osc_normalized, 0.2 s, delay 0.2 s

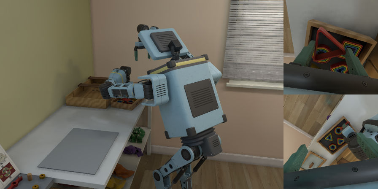R 431 20 411, 0 0 -100, 0 100 0, 110. L 526 112 99, -1 0 -100, 84 55 -1, 65. Base. Camera -1098 1235 841, 74 -58 -35, -62 -79 1

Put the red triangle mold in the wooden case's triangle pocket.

[0.000, 0.000, 0.000, 0.000, 0.000, 0.000, -1.00, 0.128, -0.271, -0.018, 0.001, -0.007, -0.024, -0.09, 0.000, 0.000, 0.000]
